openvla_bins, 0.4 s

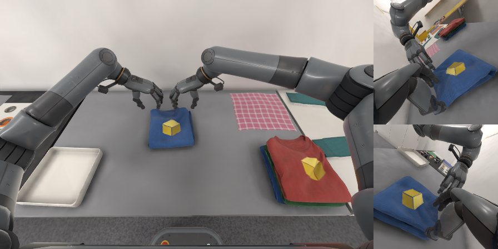R -11 -82 634, -10 65 75, -100 -8 -6, 55, tips 17 11 124, 27 83 125, 6 82 125, -16 82 121. L -153 -81 630, 11 63 77, -99 13 3, 49, tips 17 -14 124, 26 -79 125, 6 -80 125, -16 -80 121. Base. Head 0 50. Camera 1292, 0 -64 -77

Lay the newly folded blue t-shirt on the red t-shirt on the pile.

129 136 140 129 117 115 128 129 131 128 128 125 128 128 126 128 128 127 128 132 138 138 128 128 128 130 128 128 128 128 128 128 128 128 128 128 128 128 128 128 128 128 128
